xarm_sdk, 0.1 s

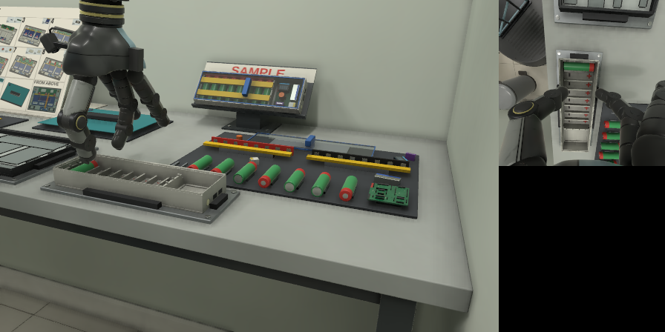R 508 156 72, -8 8 -99, 69 73 0, 49, tips 0 -37 176, 30 125 157, 0 35 179, -30 125 157. Base. Camera 467 -522 269, 37 86 -34, 92 -39 2
arm.set_servo_cartesian([508.0, 155.6, 72.0, 179.9, -6.2, 136.6])
arm.set_gripper_position(272)
arm.move_thumb(0.0, -36.7, 175.6)
arm.move_index(30.3, 125.0, 156.7)
arm.move_middle(0.0, 35.4, 178.9)
arm.move_ring(-30.3, 125.0, 156.8)
base.move(0.0, 0.0, 0.0)

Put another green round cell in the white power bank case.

arm.set_servo_cartesian([574.1, 154.0, 75.6, 180.0, -13.6, 136.1])
arm.move_thumb(0.0, -36.1, 175.6)
arm.move_index(30.3, 124.9, 156.8)
arm.move_middle(0.0, 35.6, 178.8)
arm.move_ring(-30.3, 124.9, 156.8)
base.move(-0.2, 0.0, 0.0)
